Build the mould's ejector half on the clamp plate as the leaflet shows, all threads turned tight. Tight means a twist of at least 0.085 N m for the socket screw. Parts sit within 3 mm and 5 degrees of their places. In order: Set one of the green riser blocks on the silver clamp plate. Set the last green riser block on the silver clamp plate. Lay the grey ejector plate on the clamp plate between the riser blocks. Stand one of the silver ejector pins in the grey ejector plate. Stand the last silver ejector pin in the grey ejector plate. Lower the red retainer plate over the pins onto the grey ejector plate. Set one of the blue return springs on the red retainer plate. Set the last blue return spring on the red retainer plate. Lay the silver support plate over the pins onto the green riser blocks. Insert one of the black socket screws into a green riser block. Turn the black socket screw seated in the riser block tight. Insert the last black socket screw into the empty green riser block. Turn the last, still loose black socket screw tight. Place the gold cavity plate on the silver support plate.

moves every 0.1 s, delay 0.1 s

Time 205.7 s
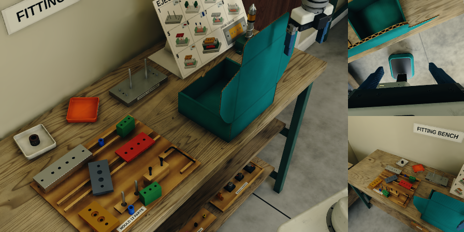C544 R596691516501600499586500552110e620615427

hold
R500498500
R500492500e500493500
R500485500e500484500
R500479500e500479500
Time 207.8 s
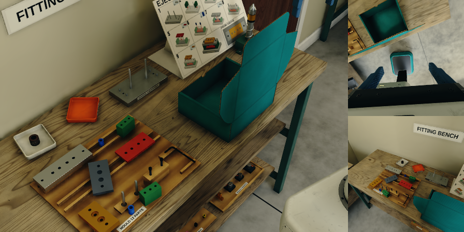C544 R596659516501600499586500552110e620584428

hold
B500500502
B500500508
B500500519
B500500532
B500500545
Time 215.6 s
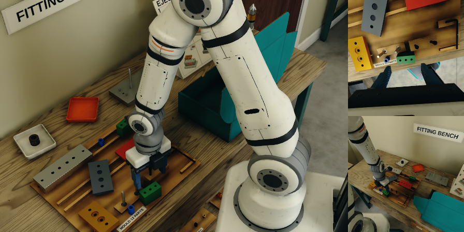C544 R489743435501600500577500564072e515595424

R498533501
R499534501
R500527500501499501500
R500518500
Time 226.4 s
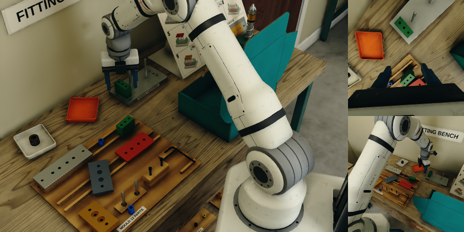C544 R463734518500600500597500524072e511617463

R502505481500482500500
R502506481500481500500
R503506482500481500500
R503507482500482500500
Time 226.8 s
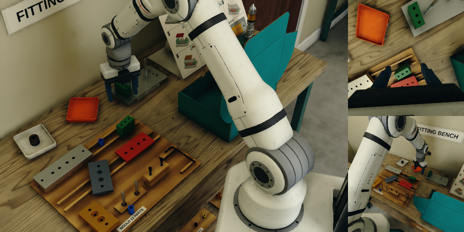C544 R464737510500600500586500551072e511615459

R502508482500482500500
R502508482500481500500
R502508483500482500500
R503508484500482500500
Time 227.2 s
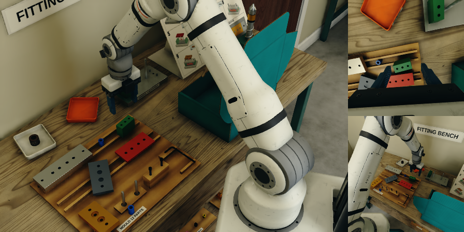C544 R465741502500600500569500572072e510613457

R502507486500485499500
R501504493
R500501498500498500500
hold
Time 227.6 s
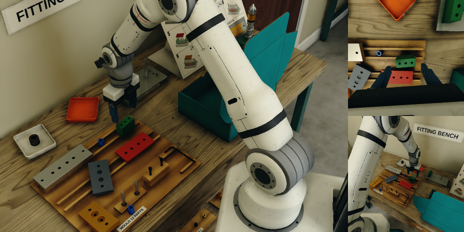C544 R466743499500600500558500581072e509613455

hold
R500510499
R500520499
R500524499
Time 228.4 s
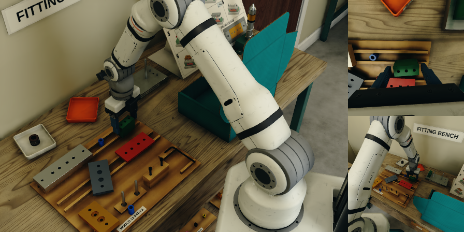C544 R466755498500600500558500581072e505620460

hold
hold
R500499500500500500460
R500500500500500500460
R500500500500500500460
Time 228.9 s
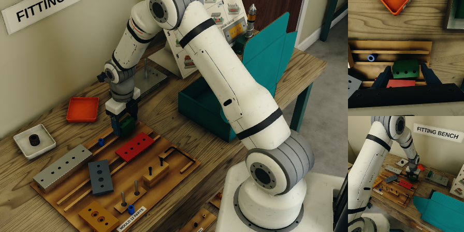C544 R466756498500600500558500581070e504621460

R500500500500500500460
R500499500500500500460
R500499500500500500490
R500499500500500500490
R500499500500500500490
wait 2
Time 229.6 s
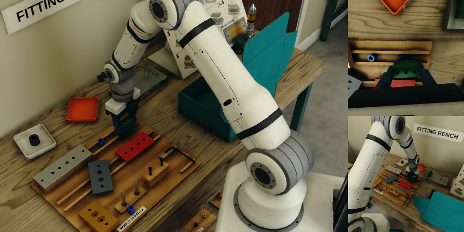C544 R466756498500600500558500581058e504621460

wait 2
R500489500500503500500
R500478500500507500500
R500468500500512500500
R501462500500516500500
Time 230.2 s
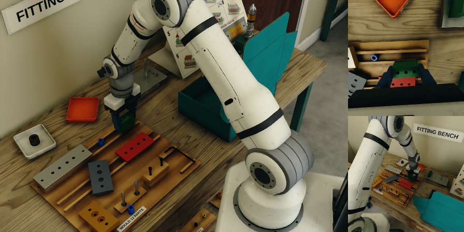C544 R466748498500600500566500575058e507616457

R501461502500518500500
R502463506500518501500
R504469516500518501500
R507476525499518500500
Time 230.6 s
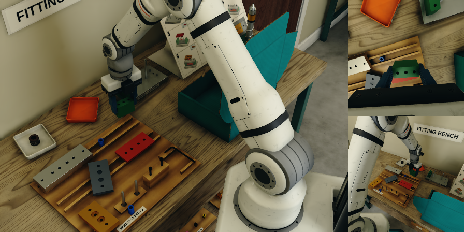C544 R466733502500600501584500554058e513609453

R509485531499518500500
R510493535500518500500
R510497536500518500500
R509498536500518500500
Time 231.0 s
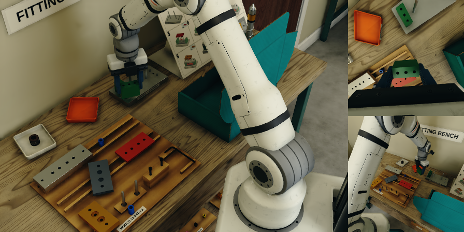C544 R470729516500600499596500529058e516612460

R509498536501518500500
R510497535501518500500
R510496535500518500500
R510497536500518500500
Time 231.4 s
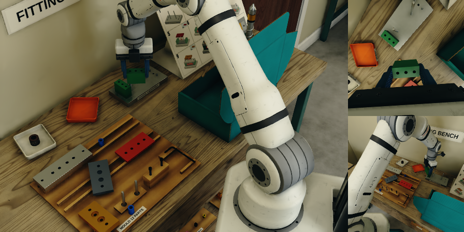C544 R474729532500600500600500501058e518618468

R510498536500518500500
R509497535500518500500
R509497535500517500500
R510497536501517500500
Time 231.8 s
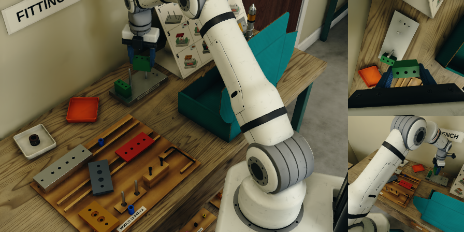C544 R478728548500600499597500474058e519626477

R510498536501518500500
R510498535500518500500
R509501535500518501500
R509505533501518501500
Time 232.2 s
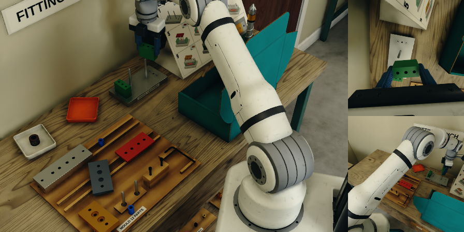C544 R482729564500600500586500449058e521638485

R507517525500516500500
R504529516500514500500
R501538508500508500500
R500539502
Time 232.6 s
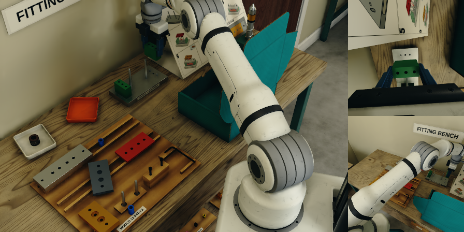C544 R484741572500600499574500433058e521652492

R500531499
R500519499501500500500
R500507500
hold
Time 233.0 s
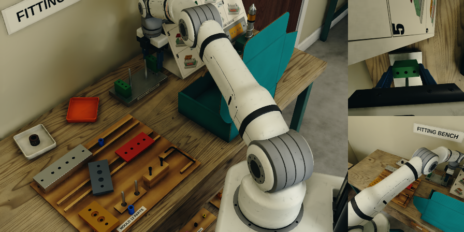C544 R484751572500600500574500433058e520657493

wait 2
R501499499
R501502499
R500503500
R500503500
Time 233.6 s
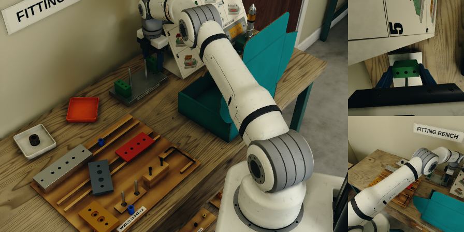C544 R484752572500600500574500433058e520658493

R500503500
R500503500
R500503500
R500504500
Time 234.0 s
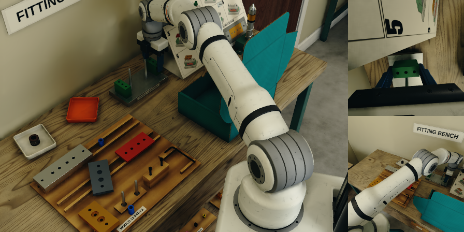C544 R484754572500600500574500433058e520659494

R500504499
R500504500
R501503500
R501503500
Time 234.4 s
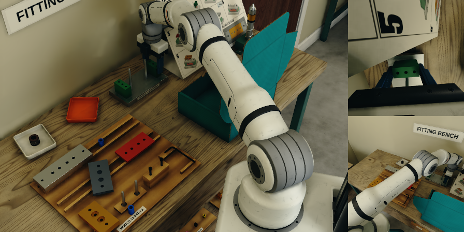C544 R484757572500600500574500433058e520661494

R501503500
R500499500
hold
hold
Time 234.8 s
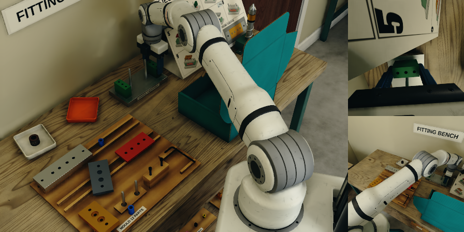C544 R484757572500600500574500433058e520661494

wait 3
R501498500500500500511
R501500500
hold
hold
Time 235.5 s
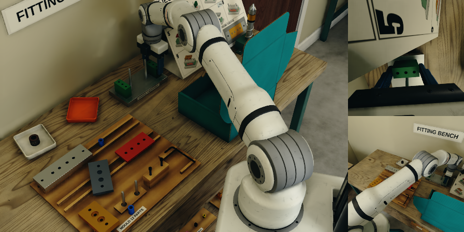C544 R484757572500600500574500433069e520661494

hold
R500494499
R500484499
R500471500
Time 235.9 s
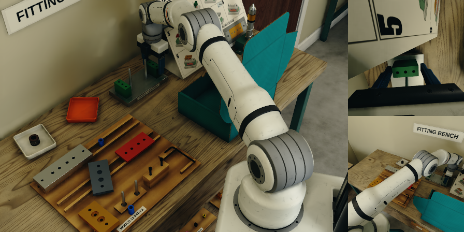C544 R484753572500600500574500433069e520659493

R500461499500500500503
R498457491500497500500
R495461479500493500500
R491473466500490500500
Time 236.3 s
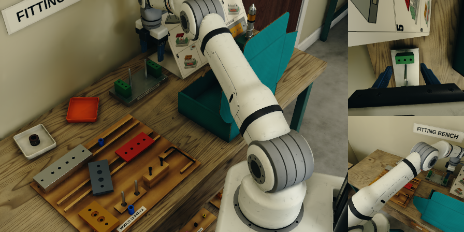C544 R483737568500600500577500437070e521644489

R488487457500489500500
R486497451499489500500
R486500450499489500500
R486501450500488500500
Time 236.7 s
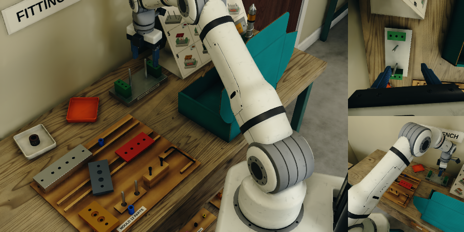C544 R478733547500600500587500451072e519628477

R486502450500488500500
R486504450499489499500
R486505451499489499500
R486505451500488500500
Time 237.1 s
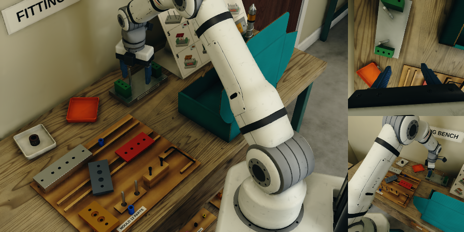C544 R472735525500600500594500467072e515618466

R487504450500488500500
R487505450499489500500
R486505450499488500500
R486505450500488500500
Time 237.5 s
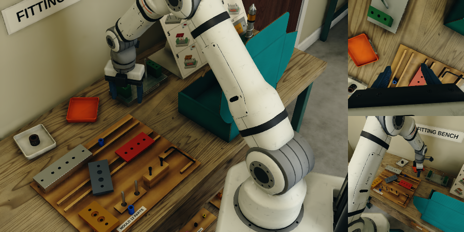C544 R466737503500600500599500485072e511612456

R486505450500489500500
R486505450499489500500
R486505451499488500500
R486505450500488500500
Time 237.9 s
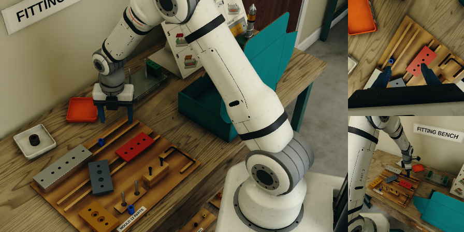C544 R460739482500600500600500502072e507608446

R487505450500488500500
R487505451499489500500
R486505451499489500500
R488504457499490501500
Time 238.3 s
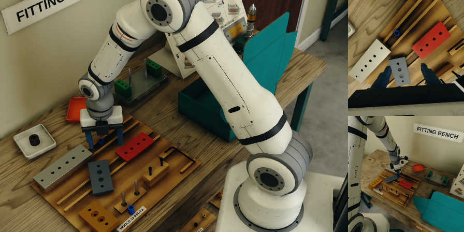C544 R454742460500600500598499520072e502607435

R491503467499492501500
R495502481500495500500
R498501492
hold
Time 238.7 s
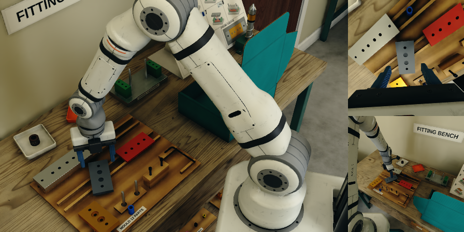C544 R451743450500600501596500528072e500607430

hold
R501500501
hold
hold
R500501501
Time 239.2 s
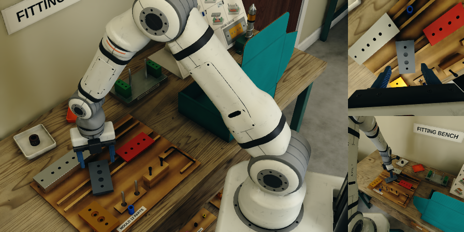C544 R452743450500600500596500528072e500607430

hold
hold
hold
R500512500
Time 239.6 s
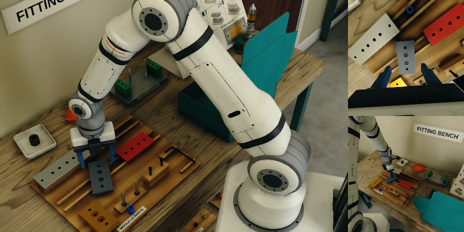C544 R452743450500600500596500528072e500607430

R500524501
R499532502
R500532502
R500525501
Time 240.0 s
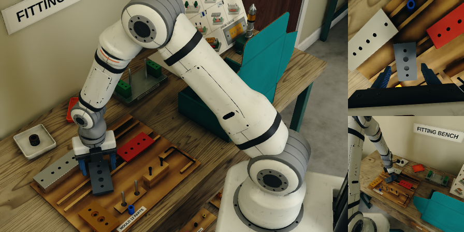C544 R452755451500600500596500528072e493615434

R500516500500501501500
R500508500
R501502500500500500500
R500500500
